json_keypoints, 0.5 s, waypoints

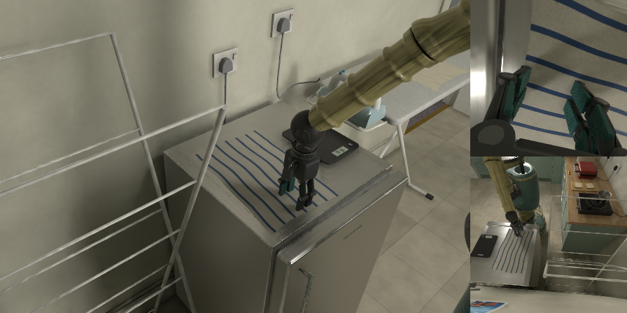R 519 -401 883, 1 0 -100, 65 -76 1, 60. Camera 642 449 1672, 5 -79 -62, -100 -9 3
{"arm": {"points": [518.0, -400.3, 1002.6, 493.4, -370.1, 882.2, 545.4, -431.0, 883.0]}}

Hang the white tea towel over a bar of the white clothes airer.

{"arm": {"points": [517.6, -399.7, 980.2, 493.2, -369.7, 859.8, 545.2, -430.5, 860.7]}}
